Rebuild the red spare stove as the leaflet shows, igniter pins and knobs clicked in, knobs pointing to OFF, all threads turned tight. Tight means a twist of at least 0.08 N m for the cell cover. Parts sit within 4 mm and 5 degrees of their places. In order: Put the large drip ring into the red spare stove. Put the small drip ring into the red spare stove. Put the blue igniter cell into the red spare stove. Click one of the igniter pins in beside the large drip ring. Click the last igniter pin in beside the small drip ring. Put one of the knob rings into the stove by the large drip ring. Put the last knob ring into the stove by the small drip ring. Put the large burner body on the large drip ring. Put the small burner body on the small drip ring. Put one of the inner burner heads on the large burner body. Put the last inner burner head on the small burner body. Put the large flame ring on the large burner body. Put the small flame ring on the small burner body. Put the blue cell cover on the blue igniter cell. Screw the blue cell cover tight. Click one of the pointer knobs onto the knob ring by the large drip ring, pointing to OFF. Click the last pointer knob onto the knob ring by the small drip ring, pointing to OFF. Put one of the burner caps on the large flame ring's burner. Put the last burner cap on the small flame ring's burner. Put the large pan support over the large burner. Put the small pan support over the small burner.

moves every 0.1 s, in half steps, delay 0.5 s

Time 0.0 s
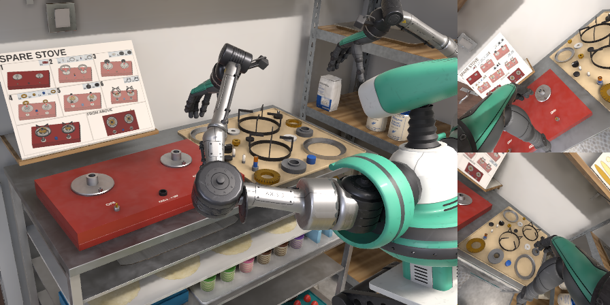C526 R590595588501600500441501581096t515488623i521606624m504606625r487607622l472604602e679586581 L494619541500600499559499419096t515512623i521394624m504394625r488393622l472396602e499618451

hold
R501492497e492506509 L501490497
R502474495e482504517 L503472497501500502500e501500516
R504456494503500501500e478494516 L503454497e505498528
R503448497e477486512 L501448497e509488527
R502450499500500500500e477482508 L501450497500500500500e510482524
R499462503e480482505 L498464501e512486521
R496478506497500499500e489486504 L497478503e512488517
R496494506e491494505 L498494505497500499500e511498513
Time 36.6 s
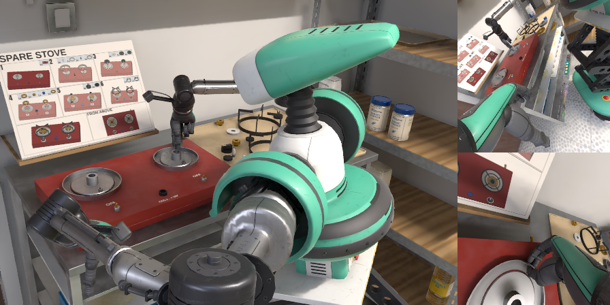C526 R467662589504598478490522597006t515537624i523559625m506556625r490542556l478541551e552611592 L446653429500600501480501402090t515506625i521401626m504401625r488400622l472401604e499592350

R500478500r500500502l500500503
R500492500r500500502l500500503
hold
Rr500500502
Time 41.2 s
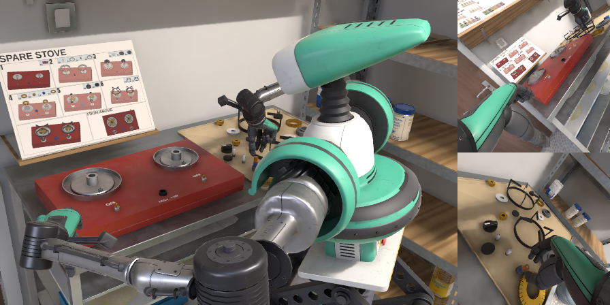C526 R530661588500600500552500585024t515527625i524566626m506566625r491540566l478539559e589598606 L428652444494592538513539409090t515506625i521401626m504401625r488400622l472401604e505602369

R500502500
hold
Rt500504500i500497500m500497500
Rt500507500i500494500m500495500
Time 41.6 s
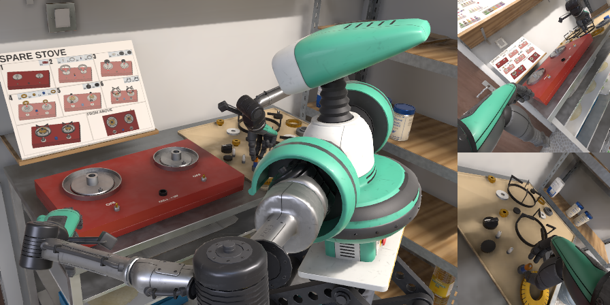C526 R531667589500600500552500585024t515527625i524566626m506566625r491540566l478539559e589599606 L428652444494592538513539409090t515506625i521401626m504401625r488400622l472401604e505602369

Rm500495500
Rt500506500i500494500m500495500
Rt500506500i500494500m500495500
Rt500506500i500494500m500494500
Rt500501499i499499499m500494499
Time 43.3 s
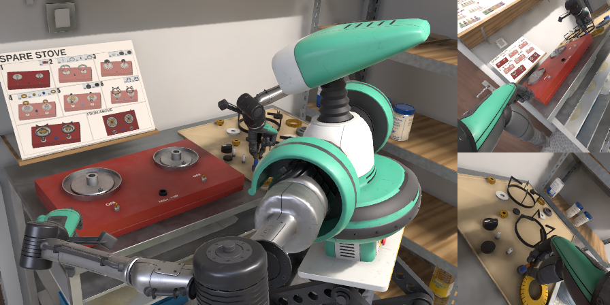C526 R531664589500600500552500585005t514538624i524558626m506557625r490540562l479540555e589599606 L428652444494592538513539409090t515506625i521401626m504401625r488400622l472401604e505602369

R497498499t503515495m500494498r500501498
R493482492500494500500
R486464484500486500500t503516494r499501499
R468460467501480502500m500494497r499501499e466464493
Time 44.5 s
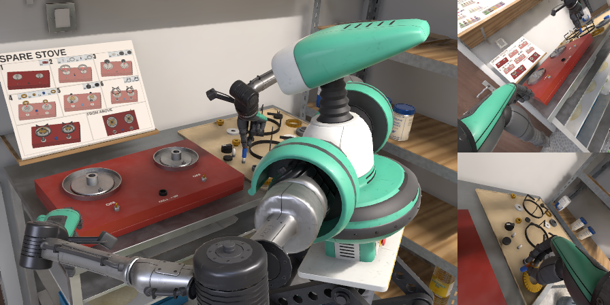C526 R518650576500600501532499595004t514538624i524557626m506557625r490543556l478542551e577586603 L428652444494592538513539409090t515506625i521401626m504401625r488400622l472401604e505602369

R429486427501468502500e440490453
R429484427501470504500e445490451
R427484428499470504500e449494450
R427484430499468504500e454498452
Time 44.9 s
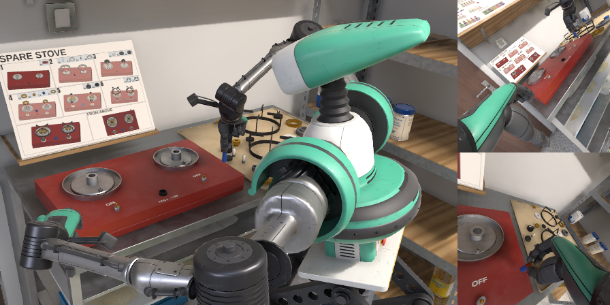C526 R503647560499600503509497600004t514538624i525557626m506557625r490543556l478542551e559574592 L428652444494592538513539409090t515506625i521401626m504401625r488400622l472401604e505602369

R427484430499468504500e456502452
R430490431501470502500e456514458
R431498435501470502500
R444514447499474504500
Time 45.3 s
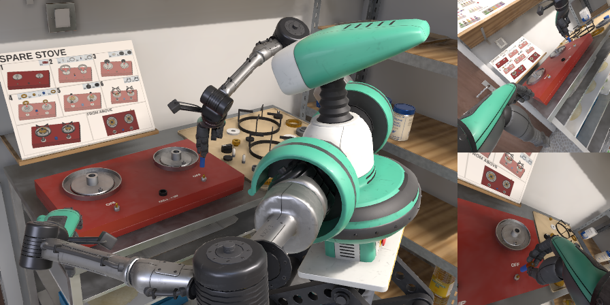C526 R487644544497600504486496599004t514538624i525557626m506557625r490543556l478542551e545570581 L428652444494592538513539409090t515506625i521401626m504401625r488400622l472401604e505602369

R459526461499480504500t504517494i497489496
R478532480499488503500
R492530494
R499518503
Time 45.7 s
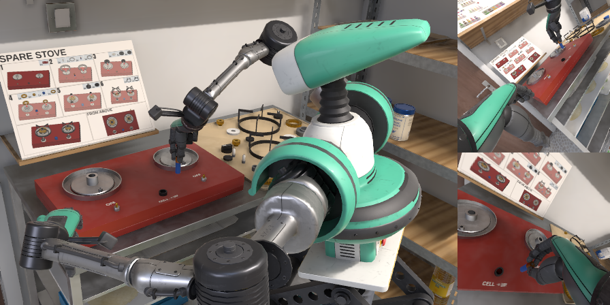C526 R472641529496600504464495593004t514538624i525557626m506557625r490543556l478542551e534571570 L428652444494592538513539409090t515506625i521401626m504401625r488400622l472401604e505602369

hold
hold
hold
hold
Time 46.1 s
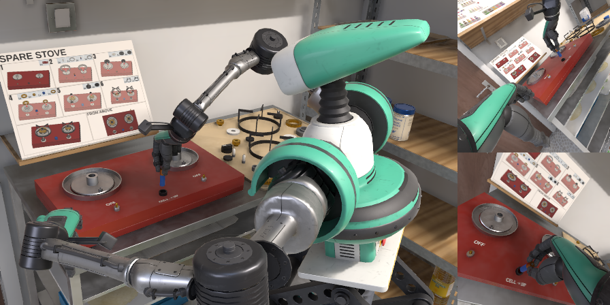C526 R464647521494600503452495588004t514538624i524558626m506557625r490543556l478542551e528575564 L428652444494592538513539409090t515506625i521401626m504401625r488400622l472401604e505602369

hold
hold
R501498502
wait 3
R501504502503500497500
R503508501505500496500
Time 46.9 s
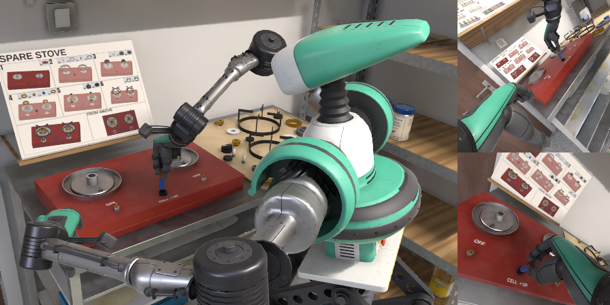C526 R464648522494600502452495588004t514538624i524558626m506557625r490543556l478542551e527577564 L428652444494592538513539409090t515506625i521401626m504401625r488400622l472401604e505602369

R502508499503500497500
R500506500
R500508500
R500508500
R500506500
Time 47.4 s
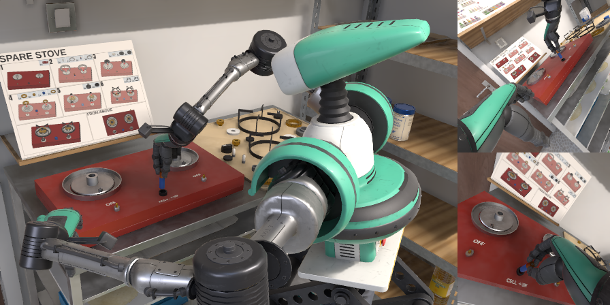C526 R464649522495600503452494588004t514538624i524558626m506557625r490543556l478542551e527577564 L428652444494592538513539409090t515506625i521401626m504401625r488400622l472401604e505602369

R500506500
R502506499
R503506501
hold
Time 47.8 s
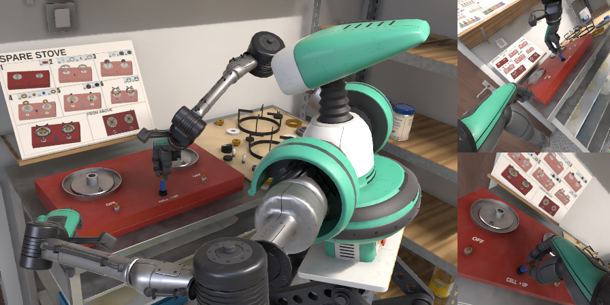C526 R464651522496600505452494588004t514538624i524558626m506557625r490543556l478542551e526578563 L428652444494592538513539409090t515506625i521401626m504401625r488400622l472401604e505602369

R500500500
hold
hold
R500508500
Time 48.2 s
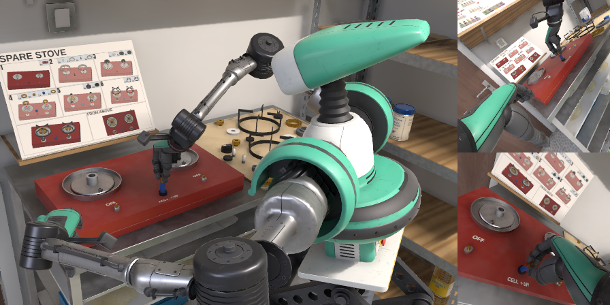C526 R464652522496600505452494588004t514538624i524558626m506557625r490543556l478542551e526578563 L428652444494592538513539409090t515506625i521401626m504401625r488400622l472401604e505602369

R500518500
R500520500
R500520500e496502493
R500520500
R503518501
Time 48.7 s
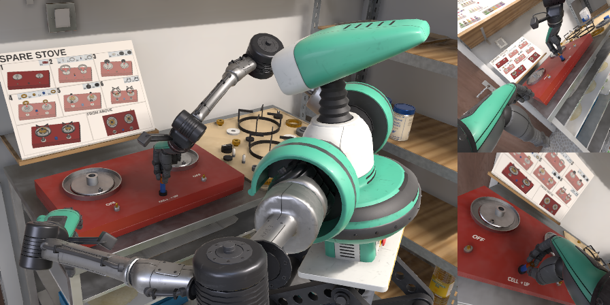C526 R464653522496600505452494588004t514538624i524558626m506557625r490543556l478542551e526579563 L428652444494592538513539409090t515506625i521401626m504401625r488400622l472401604e505602369

R502514499
R500508500t503513496i498491497m500495498
Rt501504499i499497499m500498499
R500500500t500499500i500501500m500501500
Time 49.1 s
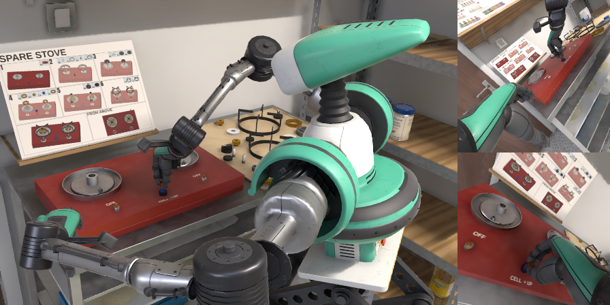C526 R464657522496600505452494588004t514538624i524558626m506557625r490543556l478542551e525580562 L428652444494592538513539409090t515506625i521401626m504401625r488400622l472401604e505602369

Rt500499500
Rt500499500i500502500m500502500
Rt500498500i500502500m500503500
Rt500494500i500505500m500506500r500499501l500499501
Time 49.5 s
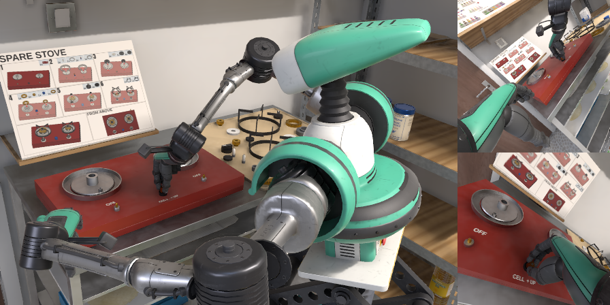C526 R464660522496600505452494588005t514538624i524558626m506557625r490543556l478542551e524581562 L428652444494592538513539409090t515506625i521401626m504401625r488400622l472401604e505602369

Rt501493500i499506500m500507500r501497503l501498503
Rm500505500r500498506l501498505
Rr500499504
Ri500500499r500500503
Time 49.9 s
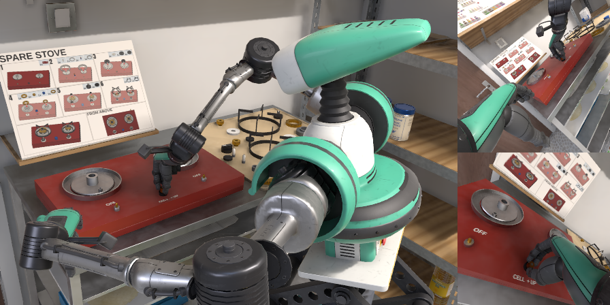C526 R464660522496600505452494588009t514535625i525560626m506558625r490543556l478542551e524581562 L428652444494592538513539409090t515506625i521401626m504401625r488400622l472401604e505602369

Rr500501504l500500502
R500498500
R500486500r500500502l500500502
R502470499r500500502
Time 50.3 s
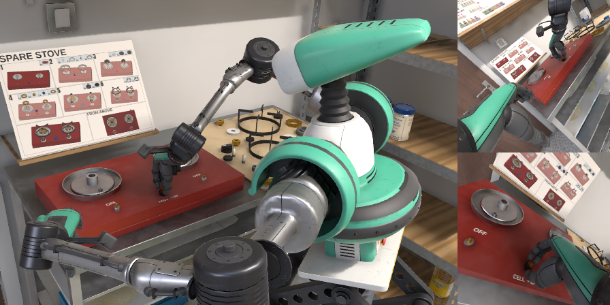C526 R464660522496600505452494588022t515529625i524566626m506565625r490540559l479540554e524581562 L428652444494592538513539409090t515506625i521401626m504401625r488400622l472401604e505602369

R502460499l500500502
R503458501r500500501
R501470502l501500501
hold
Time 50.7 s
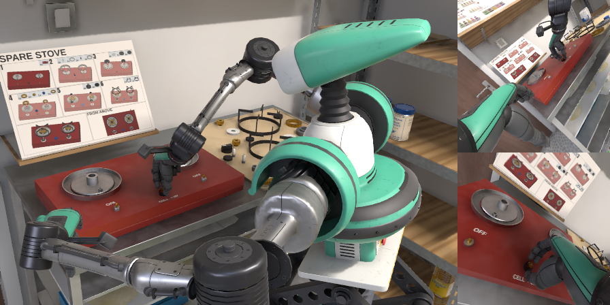C526 R464660522496600505452494588023t515528625i524566625m506566625r490541564l478539557e524581562 L428652444494592538513539409090t515506625i521401626m504401625r488400622l472401604e505602369

hold
hold
Rt500499500i500502501m500499500
Rt500490502i499512503m499492494
